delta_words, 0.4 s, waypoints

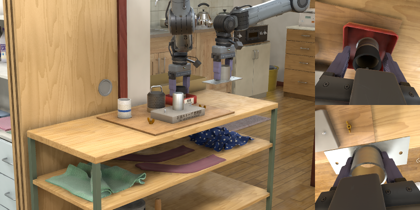R 266 392 2096, 0 100 0, 71 0 71, 60. L 96 487 2217, 0 100 0, 71 0 71, 74. Base. Camera 547, 0 24 97, 100 0 0

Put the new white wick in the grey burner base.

R right 0 tipaway 0 close 10 L left 11 up 56 near 11 tipaway 0 B500500500
